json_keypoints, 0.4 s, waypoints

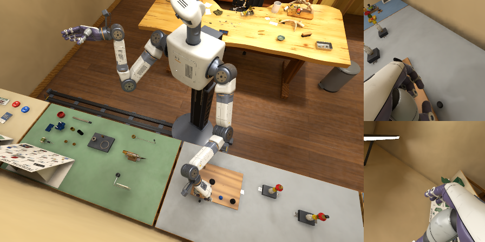R 452 -447 623, 99 2 10, 2 -100 2, 96, tips 15 -12 123, 21 106 124, 4 106 125, -13 107 122, -28 104 102. L 583 467 69, 25 6 -97, 23 -97 0, 13, tips 17 -27 107, 17 -67 108, 6 -43 74, -10 -41 66, -22 -39 59. Base. Camera 735 475 1186, -38 -32 -87, -61 79 -2
{"right": {"points": [332.3, -450.4, 610.2, 450.3, -389.5, 621.7, 453.0, -505.4, 623.9], "thumb": [14.9, -12.0, 123.1], "index": [21.1, 105.6, 124.2], "middle": [3.9, 106.3, 125.3], "ring": [-12.6, 106.7, 121.6], "little": [-28.1, 104.4, 102.2]}, "left": {"points": [552.8, 459.5, 184.5, 586.6, 450.8, 68.5, 579.0, 483.0, 68.6], "thumb": [16.9, -27.3, 106.7], "index": [17.4, -67.3, 107.9], "middle": [6.4, -43.5, 74.3], "ring": [-10.0, -40.6, 65.8], "little": [-21.7, -39.0, 59.4]}, "base": [0.0, 0.0, 0.000]}

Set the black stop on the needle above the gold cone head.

{"right": {"points": [331.8, -450.4, 610.2, 449.7, -389.3, 621.7, 452.5, -505.2, 623.9]}, "left": {"points": [572.4, 446.2, 145.1, 604.3, 437.6, 28.5, 595.9, 469.6, 28.5], "thumb": [16.9, -27.2, 106.7], "middle": [6.4, -43.5, 74.4], "little": [-21.4, -39.0, 59.5]}, "base": [0.1, -0.1, 0.000]}
